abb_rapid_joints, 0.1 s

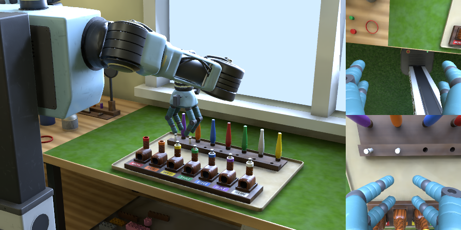R joints 60 37 -73 90 -113 89 -35, 495 -170 876, -2 0 -100, -10 -100 1, 27, tips 19 -22 131, 19 22 131, -19 21 131, -19 -21 131. L joints 94 61 -76 136 -75 101 -13, 324 182 1087, 0 0 -100, 0 -100 0, 112, tips 19 66 131, 19 -66 131, -19 -66 131, -19 66 131. Torso joints 737. Base. Camera -828 -816 1439, 84 43 -33, 46 -89 -1
T_ROB_R: MoveAbsJ [60.4,37.4,-72.6,89.7,-112.6,89.1,-35.3], vmax, fine, tool0;
T_ROB_R: g_MoveTo 26.9;
T_ROB_R: Set_thumb [18.7,-21.5,131.0];
T_ROB_R: Set_index [18.6,21.6,131.3];
T_ROB_R: Set_middle [-18.6,21.1,130.7];
T_ROB_R: Set_ring [-18.6,-20.8,130.7];
T_ROB_L: MoveAbsJ [94.5,61.5,-75.9,136.3,-75.4,100.9,-13.5], vmax, fine, tool0;
T_ROB_L: g_MoveTo 111.7;
T_ROB_L: Set_thumb [18.6,66.1,131.0];
T_ROB_L: Set_index [18.6,-66.1,131.1];
T_ROB_L: Set_middle [-18.6,-66.1,131.1];
T_ROB_L: Set_ring [-18.6,66.1,131.0];
Set_torso [737.2];
Set_base [0.0,0.0,0.0];

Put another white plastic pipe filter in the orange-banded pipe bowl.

T_ROB_R: MoveAbsJ [60.9,31.0,-73.7,77.4,-114.5,85.2,-40.4], vmax, fine, tool0;
T_ROB_R: g_MoveTo 27.0;
T_ROB_R: Set_thumb [18.7,-21.6,131.0];
T_ROB_R: Set_index [18.6,21.9,131.2];
T_ROB_R: Set_middle [-18.6,21.4,130.6];
T_ROB_R: Set_ring [-18.6,-20.8,130.3];
T_ROB_L: MoveAbsJ [94.5,61.5,-75.8,136.4,-75.3,100.8,-13.5], vmax, fine, tool0;
